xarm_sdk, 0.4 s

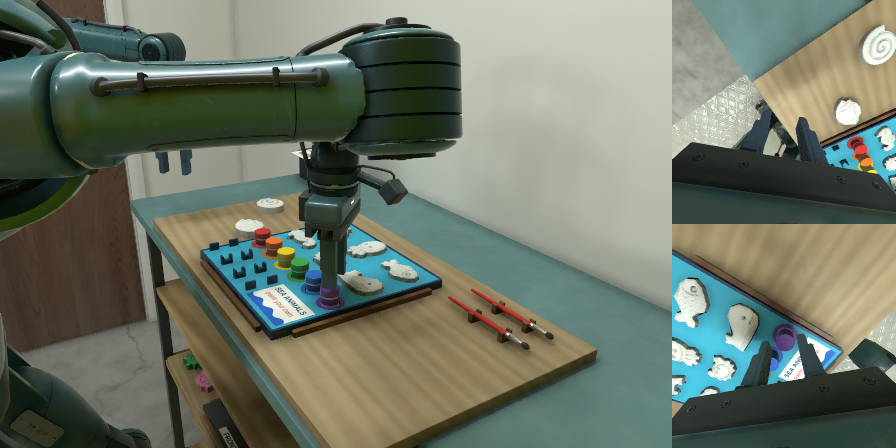R 422 -120 80, 0 0 -100, -72 -69 0, 35. L 329 311 135, 0 0 -100, 71 -70 0, 35. Base. Camera 71 -711 431, 48 80 -38, 86 -51 1
right.set_servo_cartesian([422.4, -119.5, 79.9, 179.9, -0.1, -46.2])
right.set_gripper_position(272)
left.set_servo_cartesian([328.7, 310.5, 135.3, 179.9, -0.1, 45.2])
left.set_gripper_position(273)
base.move(0.0, 0.0, 0.0)

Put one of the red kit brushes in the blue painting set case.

right.set_servo_cartesian([464.0, -156.2, 95.5, 180.0, 0.0, -10.5])
right.set_gripper_position(156)
left.set_servo_cartesian([328.8, 310.3, 135.1, 179.9, -0.1, 45.2])
base.move(0.0, -0.1, 0.0)
